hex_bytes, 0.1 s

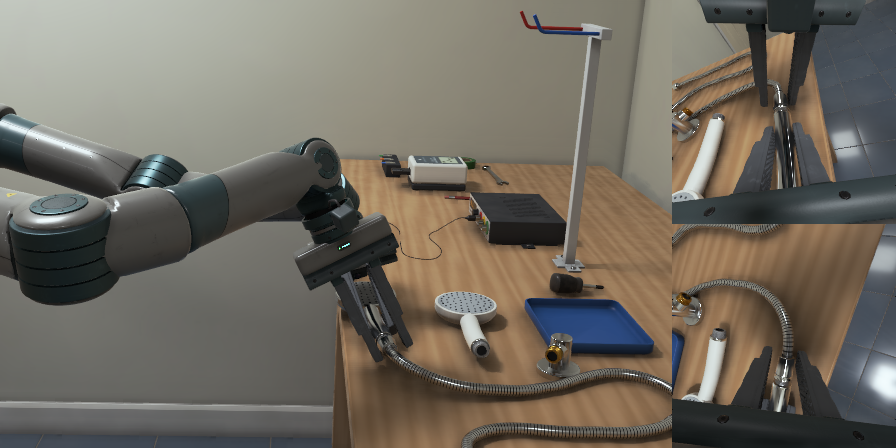R 89 497 1085, 46 88 -10, -88 43 -18, 33. L 78 505 1157, 27 50 -82, -95 27 -15, 25. Camera 529, 1 29 96, 100 -4 0

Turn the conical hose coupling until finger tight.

7FF7FA7F89627F97FDBE4800800800800800800FFC
